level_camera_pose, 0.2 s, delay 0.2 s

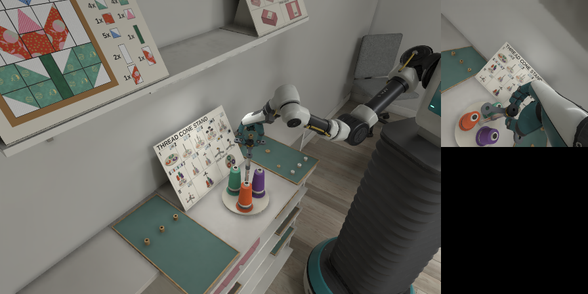R 116 635 869, 0 100 0, -89 0 45, 31, tips 15 23 124, 24 70 126, 6 70 126, -10 42 58, -22 41 53. Base. Camera 941, 1 61 80, 100 -1 0
R529659467500600500411500545031t500500500i500500500m500500500r500500500l500500500 B500500500

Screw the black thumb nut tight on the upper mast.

R529659467500600500407500463032t500499500i499500500r500498506l500499505
